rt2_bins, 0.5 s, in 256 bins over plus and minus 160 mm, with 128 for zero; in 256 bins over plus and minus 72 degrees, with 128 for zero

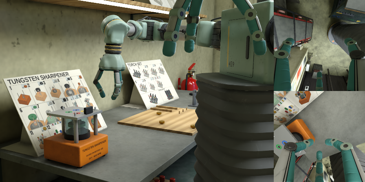R 453 -283 202, 7 -1 -100, -98 19 -7, 37, tips 0 -27 146, 23 14 147, -23 13 146. L 345 358 387, 0 0 -100, 0 -100 0, 142, tips 0 82 147, 71 -41 147, -71 -41 147. Base. Camera 537 852 397, -16 -97 -16, -99 16 0

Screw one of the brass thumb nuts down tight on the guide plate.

0 78 50 112 128 129 163 187 128 128 128 128 128 128 128 128 128 128 128 128 128 128 128 0 128 128 128 128 128 128 128 128 128 128 128 128
